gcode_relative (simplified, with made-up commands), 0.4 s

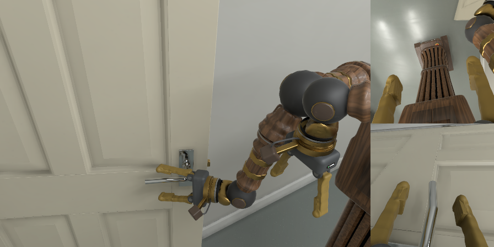R 578 -360 1023, 67 -73 -15, -12 -31 94, 70. L 423 -76 1201, 0 1 -100, 0 -100 -1, 100. Camera 829 179 1701, -39 -67 -62, -87 50 1

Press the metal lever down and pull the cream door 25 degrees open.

T1 G91 G1 X4.2 Y47.8 Z2.1 A0.1 B0.1 C13.5 S89.6
